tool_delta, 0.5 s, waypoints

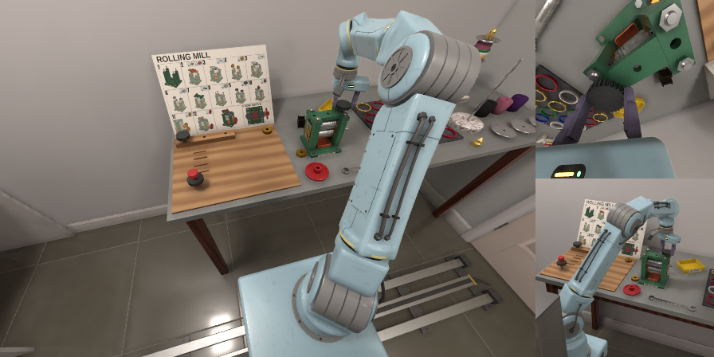R 234 379 639, 0 100 0, -99 0 17, 48. Base. Camera 556, 0 78 63, 100 0 0

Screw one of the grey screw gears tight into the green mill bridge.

R478486500500500628491 B500500500
